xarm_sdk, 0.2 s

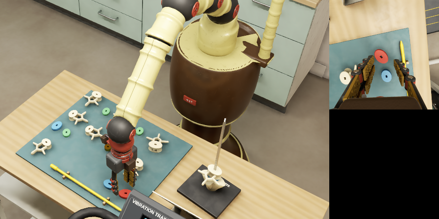R 751 77 72, -1 0 -100, 99 -16 -1, 49. Base. Camera 1500 678 1417, -60 -37 -72, -57 82 5
arm.set_servo_cartesian([751.4, 76.8, 72.3, -179.3, 0.3, 80.7])
arm.set_gripper_position(314)
base.move(0.0, 0.0, 0.0)

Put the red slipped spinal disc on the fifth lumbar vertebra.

arm.set_servo_cartesian([750.8, 77.3, 71.4, -179.8, 0.5, 85.6])
base.move(-0.1, 0.1, 0.0)
